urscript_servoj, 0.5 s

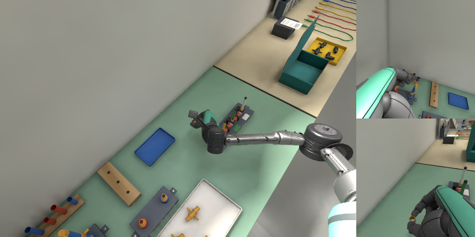R joints 17 63 -17 112 12 -95 138, 497 -486 141, 63 -15 -76, -23 -97 0, 2, tips 15 36 124, 16 60 125, 7 45 64, -10 42 58, -22 41 52. L joints 82 18 -14 83 58 -109 65, 543 108 498, -6 -73 -68, -97 -12 22, 96, tips 15 12 123, 21 -106 124, 4 -106 125, -13 -107 122, -28 -104 102. Torso joints 332. Base. Camera 367 -41 832, 23 -52 -82, -93 -36 -4
servoj([0.2915, 1.0965, -0.2963, 1.9467, 0.2127, -1.6575, 2.4051]) # right
rq_move(250) # right
set_thumb([0.015, 0.036, 0.124]) # right
set_index([0.016, 0.060, 0.125]) # right
set_middle([0.007, 0.045, 0.064]) # right
set_ring([-0.010, 0.042, 0.058]) # right
set_little([-0.022, 0.041, 0.052]) # right
servoj([1.4363, 0.3081, -0.2500, 1.4429, 1.0091, -1.8942, 1.1321]) # left
rq_move(0) # left
set_thumb([0.015, 0.012, 0.123]) # left
set_index([0.021, -0.106, 0.124]) # left
set_middle([0.004, -0.106, 0.125]) # left
set_ring([-0.013, -0.107, 0.122]) # left
set_little([-0.028, -0.104, 0.102]) # left
set_torso([0.332])
set_base([0.000, 0.000, 0.0000])

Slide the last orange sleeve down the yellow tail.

servoj([-0.3494, 1.2588, 0.3229, 2.1702, 0.3732, -1.6075, 2.4340]) # right
rq_move(255) # right
set_thumb([0.015, 0.042, 0.122]) # right
set_index([0.017, 0.055, 0.123]) # right
set_ring([-0.010, 0.041, 0.058]) # right
set_little([-0.021, 0.041, 0.053]) # right
servoj([1.4370, 0.3077, -0.2511, 1.4431, 1.0081, -1.8941, 1.1329]) # left
set_base([0.000, 0.000, 0.0001])
